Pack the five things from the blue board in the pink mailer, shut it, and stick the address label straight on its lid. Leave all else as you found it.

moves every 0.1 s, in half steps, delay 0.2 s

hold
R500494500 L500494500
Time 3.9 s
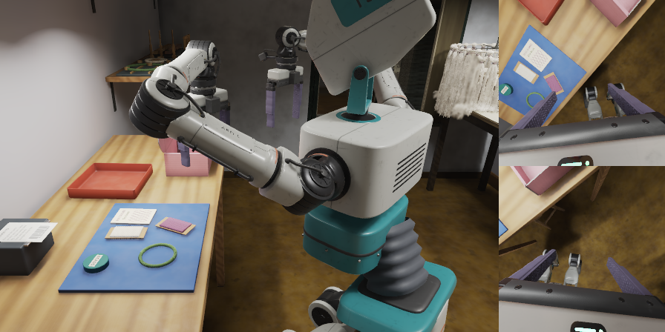C523 R531588546500600500568500573128e603534562 L473593479500600500568500574128e462539406

R500484500e500484500 L500484500e500484500
R500474500e500472500 L500474500e500472500
R500476500e500472500 L500476500e500472500
R500488500e500486500 L500488500
hold
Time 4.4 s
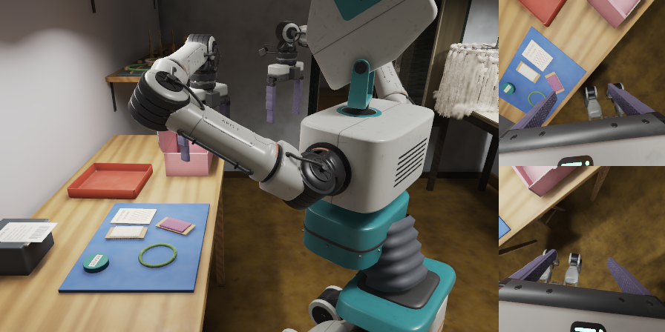C523 R531583546500600500568500573128e603530562 L473588479500600500568500574128e462534406

hold
hold
hold
L507504490500496500460
L514508479500490500460
L521512467500484500460
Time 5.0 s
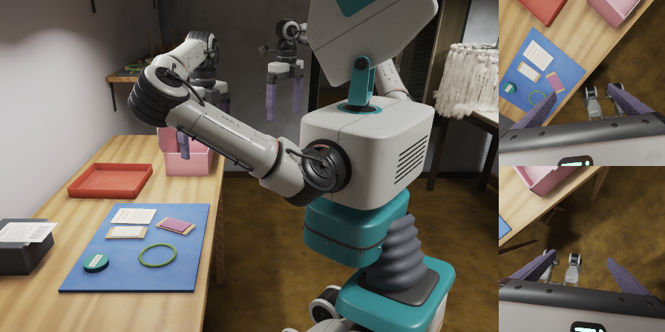C523 R531583546500600500568500573128e603529562 L474588478500600500566500575126e462534406

L527516459500480500460
L526514463500482500476
L518510472499488499500
L509504486499494499500
hold
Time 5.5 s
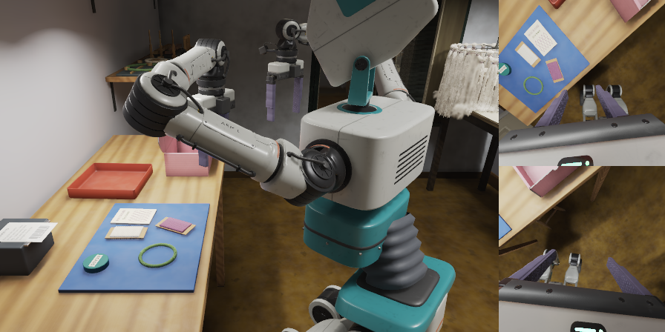C523 R531583546500600500568500573128e603529562 L479591470500600500555500584070e462536397

L500500500
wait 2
B500500493
B500500482
B500500469
R501500501 L500500503 B500500457
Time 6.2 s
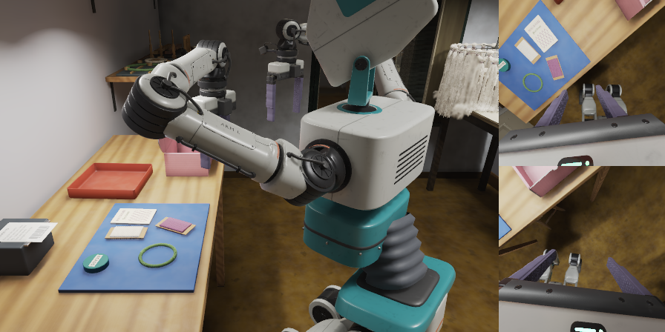C523 R532583547500600500569500572128e606529561 L480592470500600500555500583070e461536400

B500500446
L501500501 B500500438
R503500500 B500500432
B500500428
B500500426
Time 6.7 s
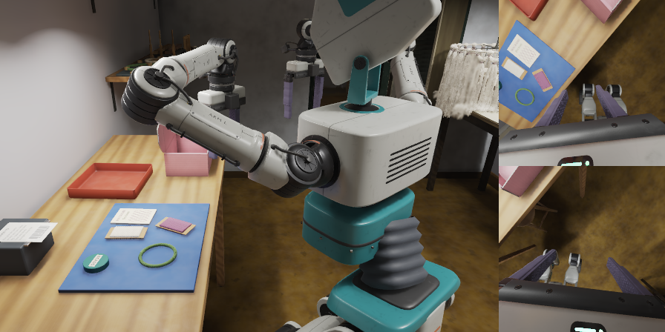C523 R553583554500600500582500558128e630529553 L486592489500600500570500571070e453536426

B500500427
B500500430
B500500435
B500500442
B500500451
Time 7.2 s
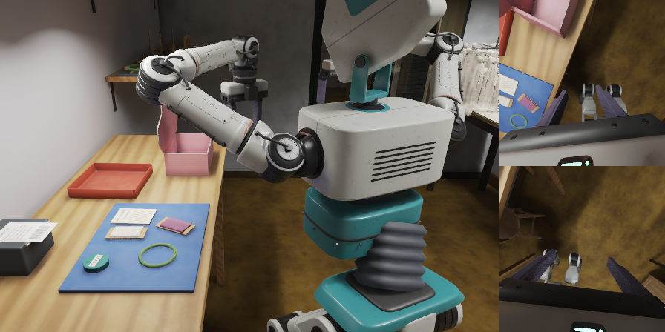C523 R584583557500600500594500533128e657529535 L502592513500600500587500549070e453536461

B500500462
R499500501 B500500474
L499500499 B500500487
R497500500 B503500497
B510500501
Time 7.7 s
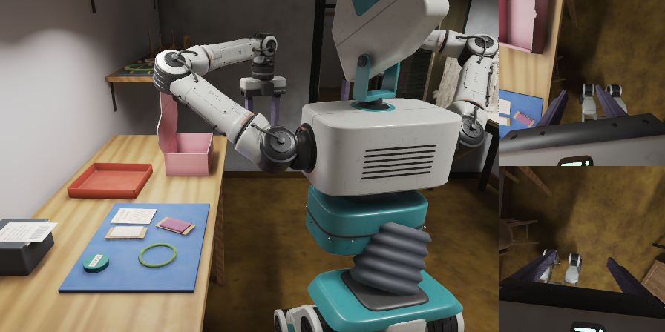C523 R600583555500600500598500518128e668529524 L513592524500600500594500535070e455536477

L499500501 B520500501
B530500500
B540500500
B548500500
B554500501
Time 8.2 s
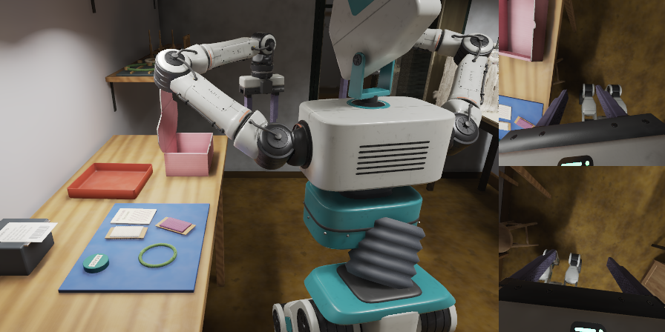C523 R598583564500600500598500518128e665529537 L511591533500600500594500535070e453536489

B559500501
B563500500
B566500500
B567500500
B566500501
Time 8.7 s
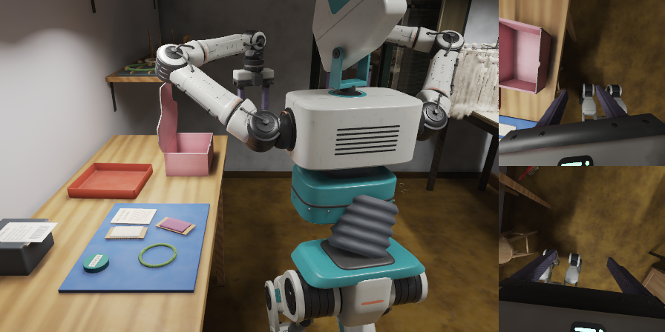C523 R591583600500600500598500519128e659529569 L504591568500600500594500535070e447536521

B564500501
B560500500
B555500500
B549500500
B542500501
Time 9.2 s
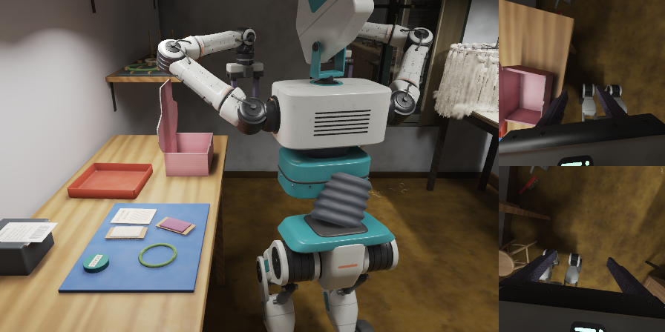C523 R585583631500600500598500519128e652529604 L498592600500600500594500535070e440536555

B533500500
B523500500
B513500500
B505500501
B500500505
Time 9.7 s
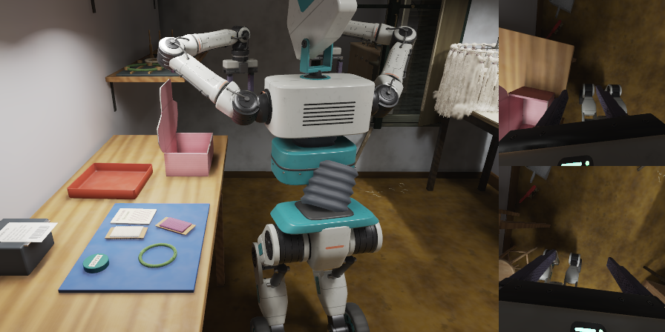C523 R581583650500600500598500519128e649529620 L494592618500600500594500535070e437536571

B499500513
B500500521
R499500501 B501500529
B501500536
R497500500 L499500499 B500500543
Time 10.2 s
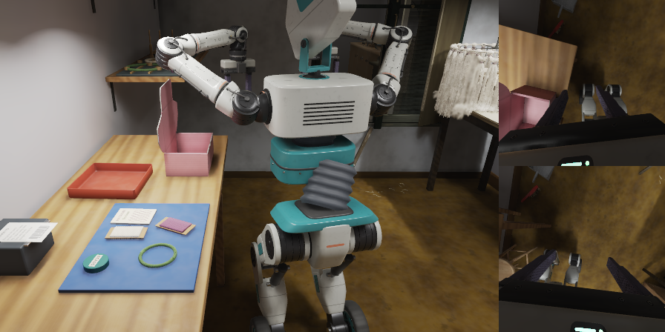C523 R576583651500600500597500524128e644529625 L491592615500600500592500540070e435536563

B500500550
B500500556
B500500561
B500500566
L499500499 B500500571
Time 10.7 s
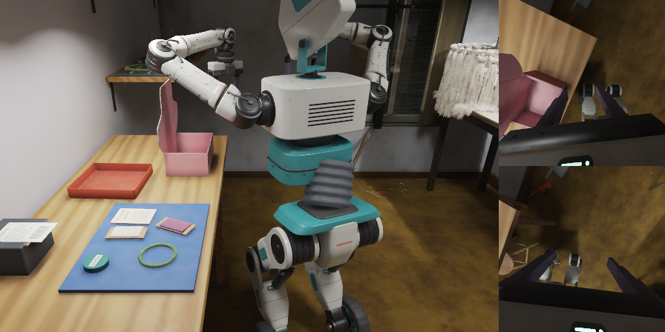C523 R555583652500600500591500541128e625529640 L478592601500600500583500556070e434536538

B500500575
B500500578
L500500500500498500500 B500500579
B500500580
B500500581
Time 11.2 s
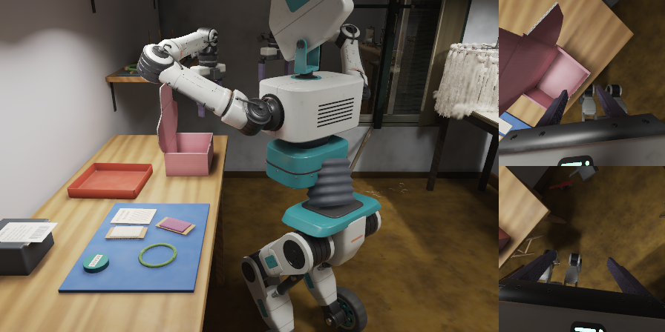C523 R524583646500600500576500565128e594529655 L464592575500600500563500577070e440536502

R499500499 B500500581
B500500580
R500500500 B500500578
B500500576
B500500572
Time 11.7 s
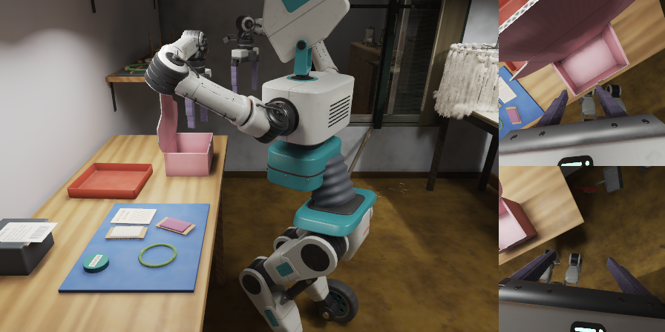C523 R494583630500600500552500585128e558529660 L459592544500600500536500593070e458536467

B500500568
B500500563
B500500558
B500500552
R501500501 B500500545
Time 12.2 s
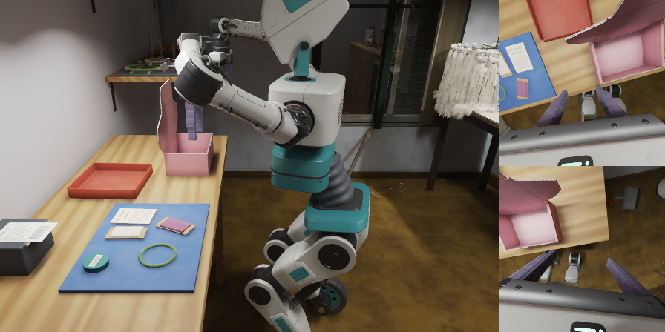C523 R473583610500600500528500596128e528529656 L462592518500600500510500599070e480536444

B500500538
L500500503 B500500531
B500500524
L500500500500502500500 B500500516
R501500501 L500500500 B500500508
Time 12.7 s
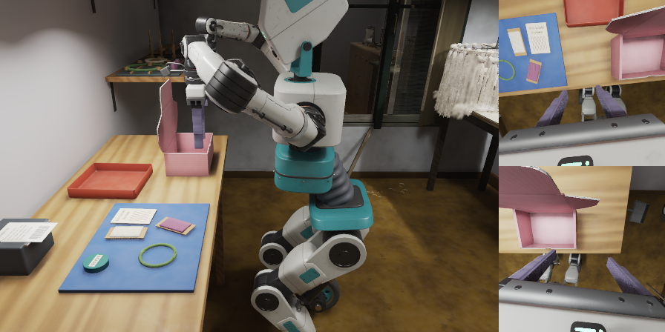C523 R464583596500600500513500599128e513529650 L467592503500600500495500600070e495536434

hold
hold
hold
hold
R507502513500502500470 L496506487500500500505
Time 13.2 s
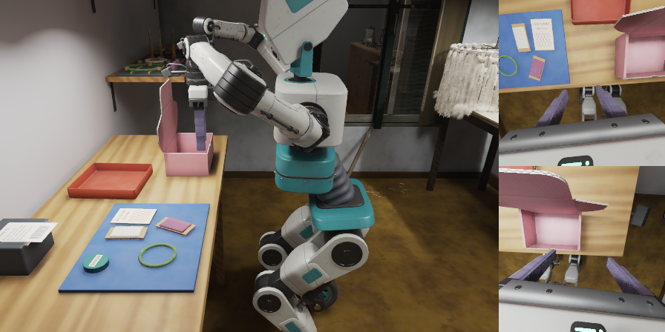C523 R463583594500600500511500599128e511529650 L467592502500600500494500600070e496536433

R514506530500506500460 L491512470500498500509
R523512552500512500460 L487522447
R531514572500516500460 L483530428500498500514
R537516585500518500460e560530559 L480536416500496500500
R540518591500520500460e565534557 L479538408499496501505
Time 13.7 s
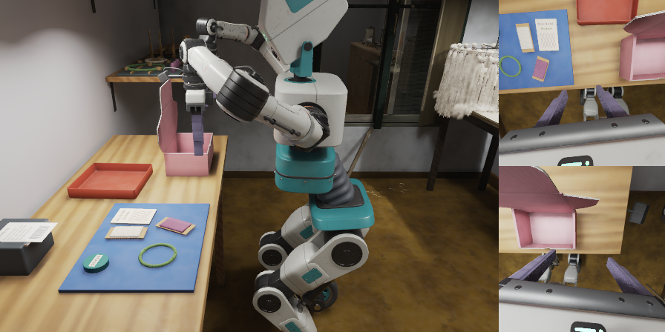C523 R468585605499600500519500598099e518534659 L464596491500600501492499600084e500543425

R537518585501518499460 L477540407
R534516575501516499460 L474538407497496500505
R525512553501512499460 L476538406499496499500e538540471
R514506533501506499472 L477538407500496500504e539534475
R507502513501502499500 L477540407499496501500
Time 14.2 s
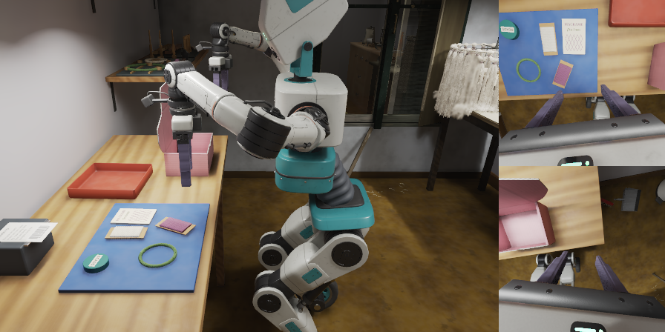C523 R476590625499600499533501594048e533544672 L459606468500600500489500599094e511557414

L474540407499496501505
L474538407
L476538408497498500500
L477536413497496500500
R499500501 L479532421499496501500
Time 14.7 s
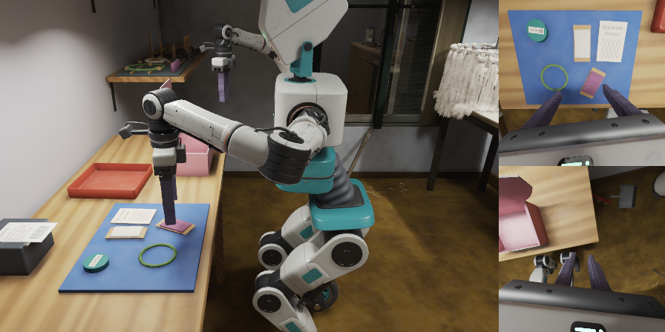C523 R478590628500600500535500594031e534545672 L452618439501600501486499599103e519566409

L484524441
L490516463499498501503
L494506484
hold
L500500500
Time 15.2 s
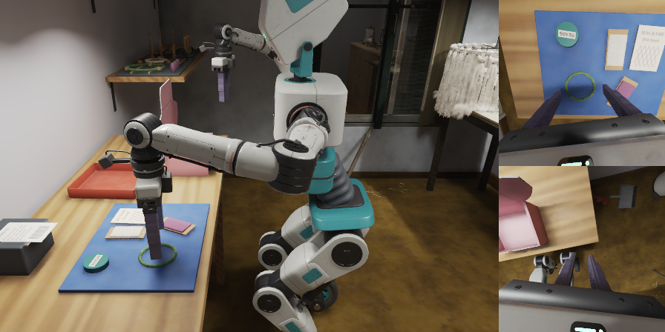C523 R478590628500600500535500594031e534545672 L448624425500600501483499599103e520569409

L500500500
hold
hold
L499508501
L499518501
L500528500
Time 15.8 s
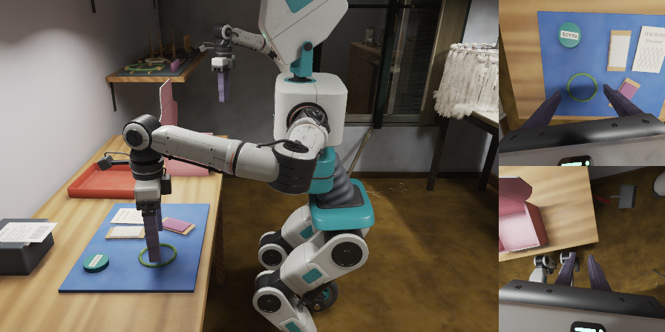C523 R478590628500600500535500594031e534545672 L448624425500600500483500599106e520569409

L500534500
L500532500
L499524501
L500516500
L500510500
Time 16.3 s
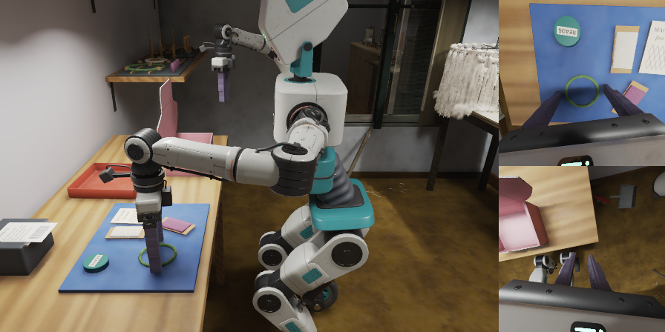C523 R478590628500600500535500594031e534545672 L448632426500600500484500599106e521570408

L500510500
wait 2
L500504500500500500497
L500500500
L500498500
hold
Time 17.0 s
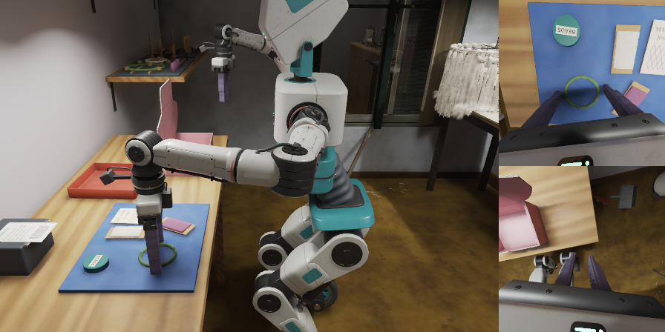C523 R478590628500600500535500594031e534545672 L448632426500600500484500599106e521570408

L500498500500500500497
hold
L500500500500500500497
hold
L500500500500500500497
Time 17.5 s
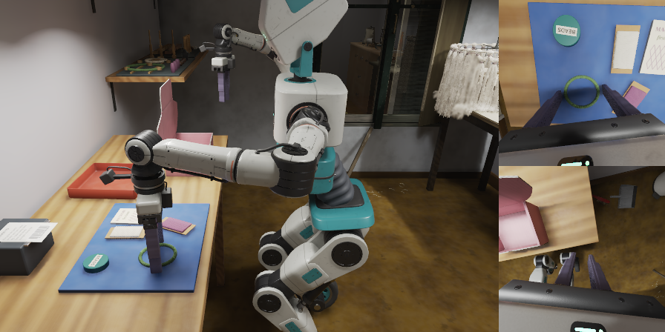C523 R478590628500600500535500594031e534545672 L448632426500600500484500599097e521570408

hold
L500500500500500500497
hold
L500500500500500500497
hold
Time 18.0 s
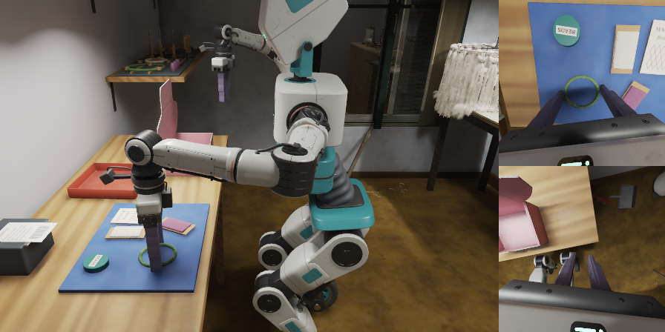C523 R478590628500600500535500594031e534545672 L448632426500600500484500599088e521570408

L500500500500500500497
hold
L500498500500500500497
L500490500
L500478503500500500497
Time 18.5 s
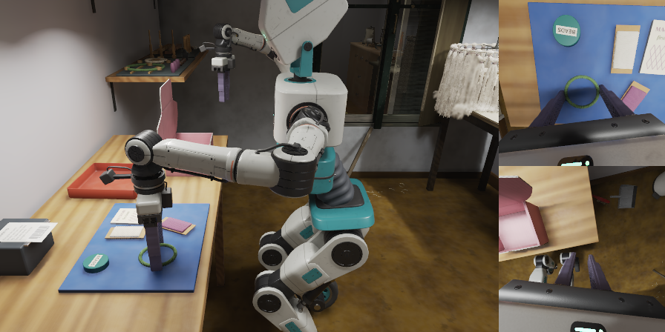C523 R478590628500600500535500594031e534545672 L448632425500600500484500599085e521570408

L500462511
L500452524500502500497
L502454547e487478507
L504462570500502500497
L506468587500504500500
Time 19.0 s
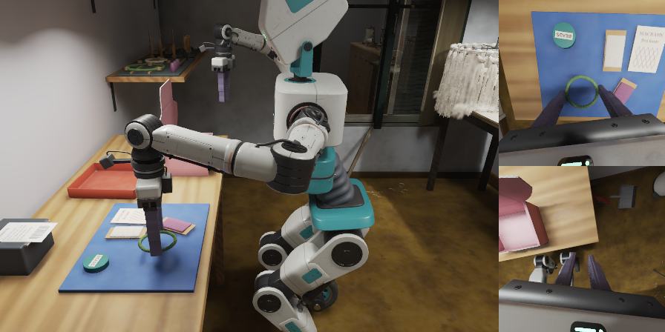C523 R478590628500600500535500594031e534545672 L448622431500600500484500599081e519567409

L506476598500506500497
L504478602
L504478602501504499497
L505478604501506499500e455458531
L505480604501506499500e456452535
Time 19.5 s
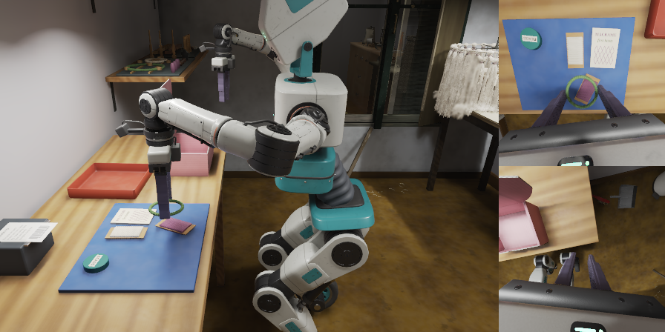C523 R478590628500600500535500594031e534545672 L449615458500600499488501599078e509559414

L504478602501504499497
L504478602503504500500
L504478602503506500500
L504480602501506501497
L503486603500504500500e452462566
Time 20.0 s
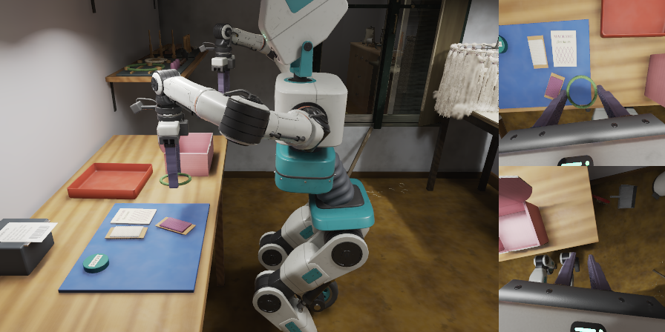C523 R478590628500600500535500594031e534545672 L451608489500600500494500600075e495548426

L500492603501504499500e453464573
L497496603503504500497e454472574
L495500605e456480579
L495502605501502501500e458484585
L497504606500502500497e464488588
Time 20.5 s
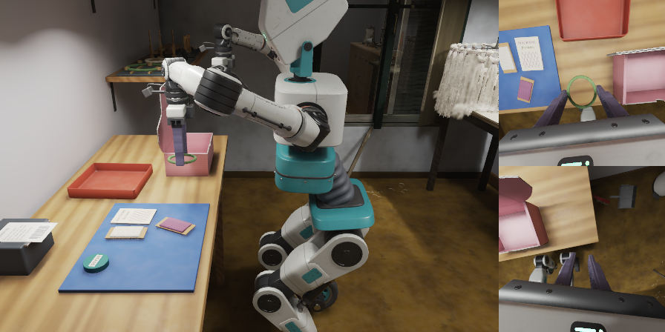C523 R478590628500600500535500594031e534545672 L450607518500600499497501600073e482539447

L495504605503502500500e469490591
L495504605503504500500
L495502605501504501497
L494502603
L494504597501502501500
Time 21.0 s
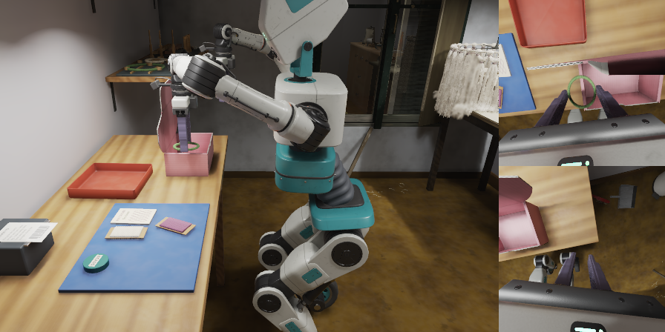C523 R478590628500600500535500594031e534545672 L449608547500600499500501600070e474537473

L496502588
L499502566501502501497e503504565
L497502544e505500541
L496500520
hold
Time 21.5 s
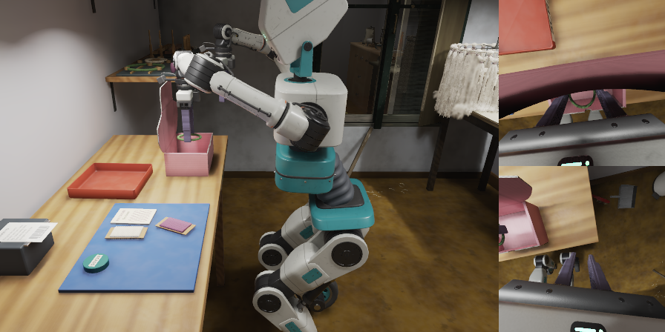C523 R478590628500600500535500594031e534545672 L449608565500600499501501600069e473539494

L500500500501500499497
hold
hold
L499510499
L499526499
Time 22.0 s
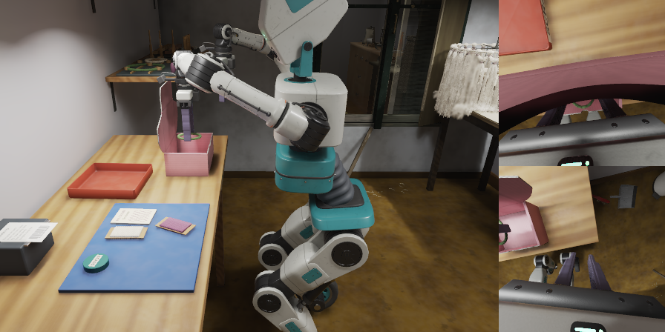C523 R478590628500600500535500594031e534545672 L449608566500600500501500600068e473539495

L499548499
L499566499499500501497
L499574499
L500574500
L500562500
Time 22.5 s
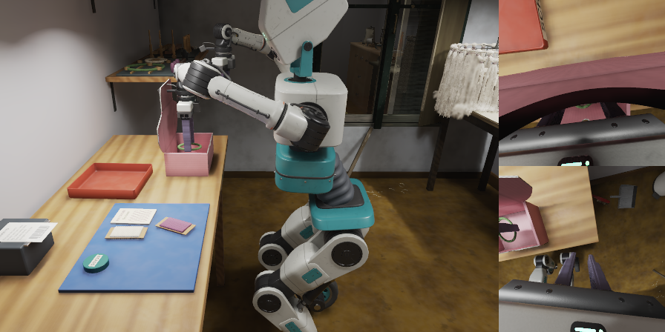C523 R478590628500600500535500594031e534545672 L448624565500600499501501600067e470545495

L500546500
L500528500
L500514500500500500531
L500504500e503494497
hold
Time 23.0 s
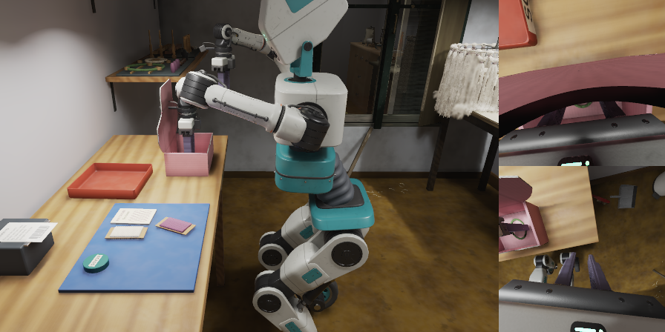C523 R478590628500600500535500594031e534545672 L448634565500600499501501600067e468551495

hold
hold
hold
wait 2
L500484500
L500466500
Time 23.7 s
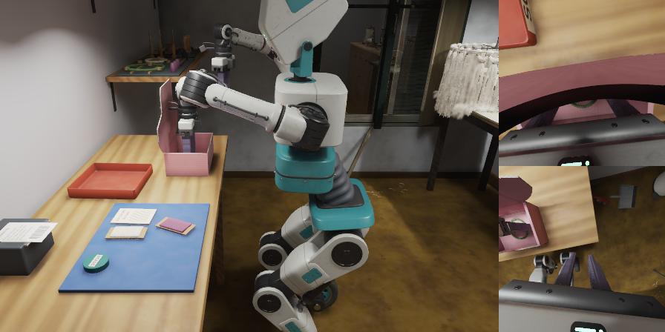C523 R478590628500600500535500594031e534545672 L448633565500600499501501600098e468550495

L500442500
L499422499
L500412494500498500500
L501416486500498500503
L502434463500494500500
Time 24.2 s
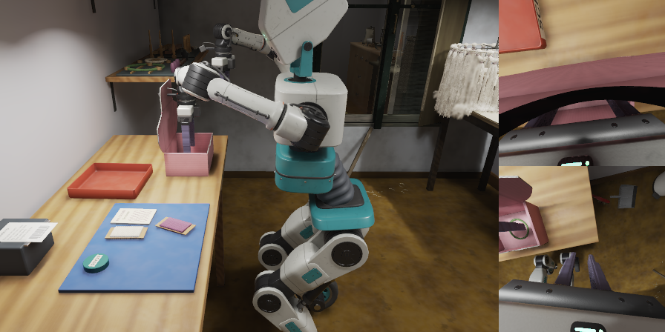C523 R478590628500600500535500594031e534545672 L448617565500600500500500600098e471543494

L504458439500490500505e511470441
L504480415501486499500e511476420
L503494400499484499500
L506500394499484499500
L506500394500482500504
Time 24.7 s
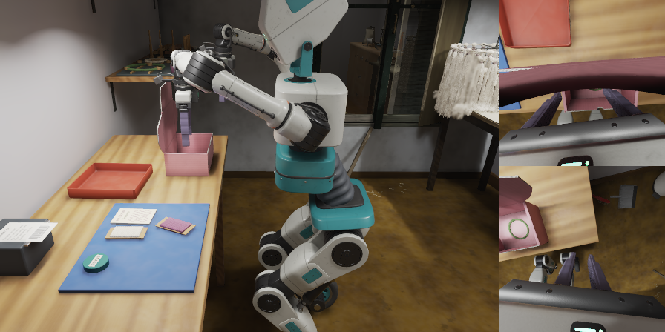C523 R478590628500600500535500594031e534545672 L449606544500600500489500599103e474536476

L505500393500482500500e530500405
L505500393499482499500e535502411
L505500395499484499500e536510415
L503502394499482499505e539514418
L500504397499478499500
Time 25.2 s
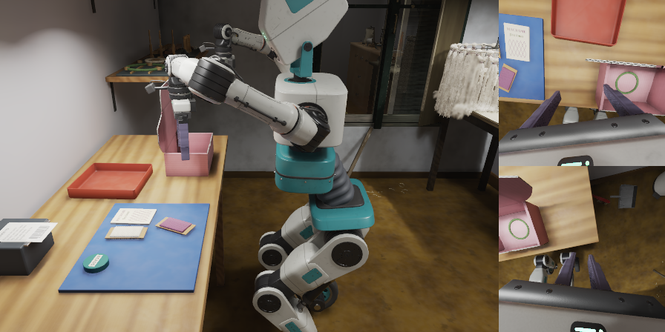C523 R478590628500600500535500594031e534545672 L451606514499600501472499596112e483537448

L490508403497472500500
L474516415497460500500
L458526425499446499505
R500500500 L446532433499436499500e506518483
L439536436499432501503e502510493
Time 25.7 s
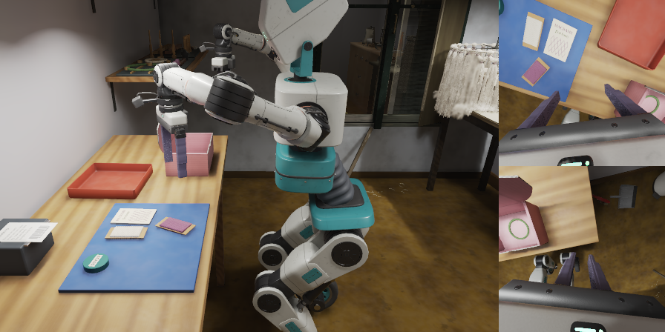C523 R478590628500600500535500594031e534545672 L445610492500600500443500582117e491544432

L439536439499432501500
L439536439500432500500
L442536442500434500500
L446532447499440501500
L459522461499456501500
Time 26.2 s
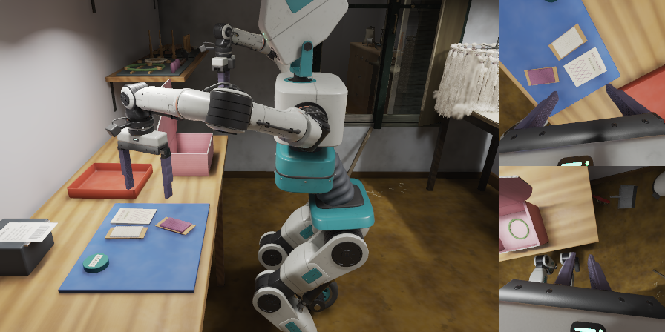C523 R478590628500600500535500594031e534545672 L429620475501600501405501530120e490548431

L474514475499472501500
L486506488499486501500
L496502496
L500500500
hold
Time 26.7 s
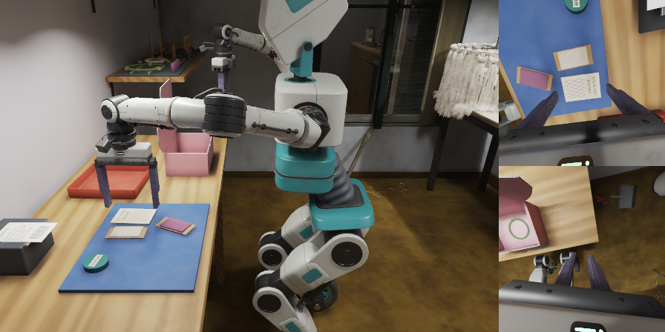C523 R478590628500600500535500594031e534545672 L422624468501600500400501505120e488550432

hold
hold
L500506500
L500514500
L500522500e500500500
L500528500500500500497
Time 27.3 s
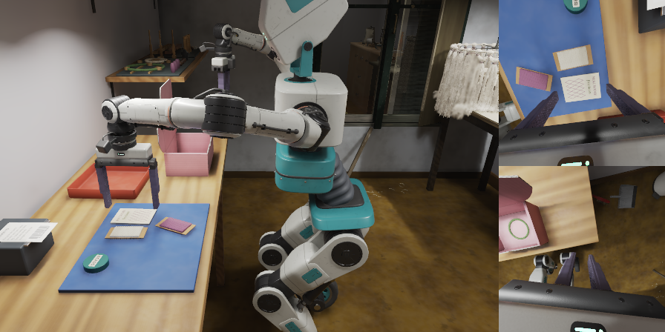C523 R478590628500600500535500594031e534545672 L422626468500600500400500506120e488550432

L501528501
L500526500e500516494
L501518499500500500497e499520493
L500510500e500516494
L500504500500500500497
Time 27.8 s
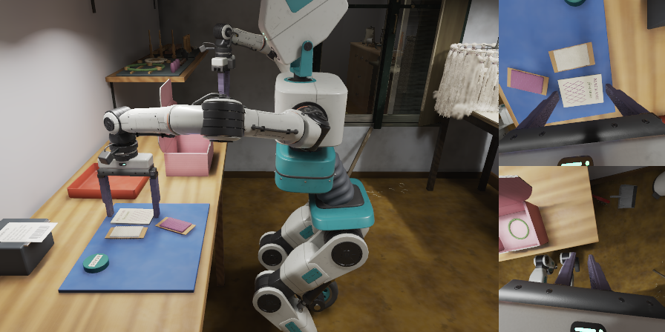C523 R478590628500600500535500594031e534545672 L423632468500600500400500506114e487553432

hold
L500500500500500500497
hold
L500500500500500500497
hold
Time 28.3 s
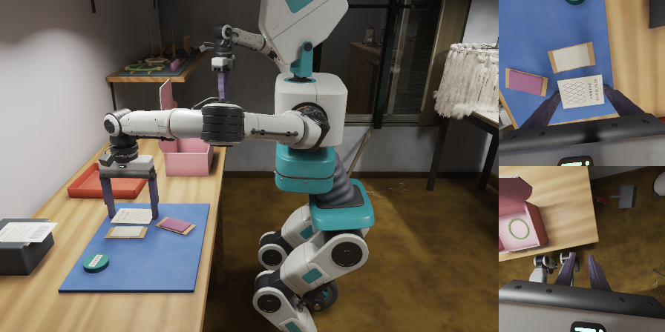C523 R478590628500600500535500594031e534545672 L423632468500600500400500506108e487554431

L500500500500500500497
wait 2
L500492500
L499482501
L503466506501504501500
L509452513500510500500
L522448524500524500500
